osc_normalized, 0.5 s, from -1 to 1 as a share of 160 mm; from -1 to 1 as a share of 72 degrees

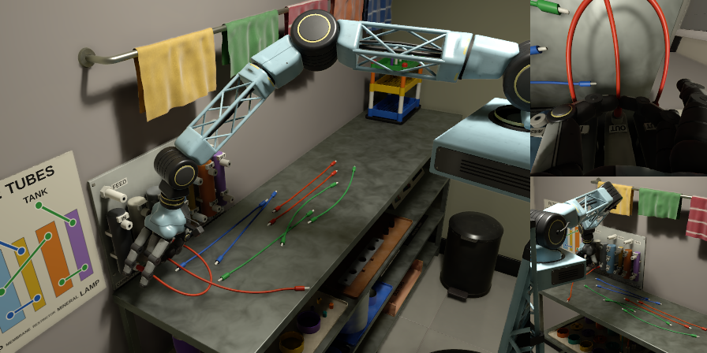R 699 608 89, 17 15 -97, -16 98 12, 0, tips 0 -13 158, 30 102 172, 0 10 161, -30 103 172. Base. Camera -222 1161 867, 62 -64 -46, -73 -68 -4

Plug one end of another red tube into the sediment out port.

[0.008, 0.003, 0.005, 0.000, 0.000, 0.000, 0.85, 0.000, -0.066, 0.008, 0.000, 0.119, -0.078, 0.000, 0.085, 0.014, 0.000, 0.117, -0.080, 0.000, 0.000, 0.000]
